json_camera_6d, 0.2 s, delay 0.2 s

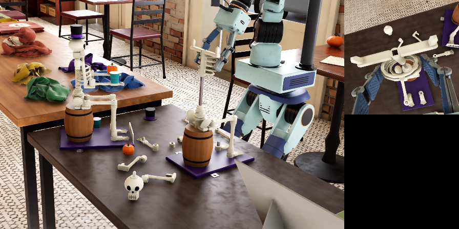R 117 -168 1526, -48 88 -2, -59 -31 75, 83. Base. Camera 741, 4 -93 -36
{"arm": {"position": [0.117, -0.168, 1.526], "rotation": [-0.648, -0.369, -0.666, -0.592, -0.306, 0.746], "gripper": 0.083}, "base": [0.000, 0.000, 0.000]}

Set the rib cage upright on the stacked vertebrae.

{"arm": {"position": [0.114, -0.121, 1.544], "rotation": [-0.649, -0.368, -0.666, -0.591, -0.308, 0.746], "gripper": 0.079}, "base": [0.000, 0.000, 0.000]}
